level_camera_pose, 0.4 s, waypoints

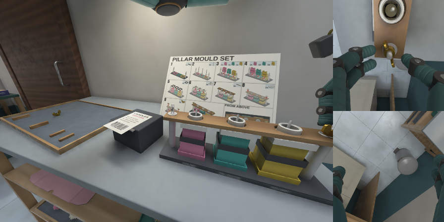R 400 -95 -138, 0 100 0, -42 0 91, 126, tips 0 -75 146, 12 74 147, -12 74 147. L 289 90 159, 0 100 -1, 33 1 94, 37, tips 0 28 146, 12 -26 147, -12 -26 146. Base. Head 40 22. Camera 221, 0 37 93, 100 0 0
R600476215500600500458500591126t500500500i500500500m500500500 L572522290500600499533501594037t500500500i500500500m500500500 B500500500 E500500

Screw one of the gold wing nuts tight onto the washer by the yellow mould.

L572523290500600499533501594024t500494500i500506499m500505500
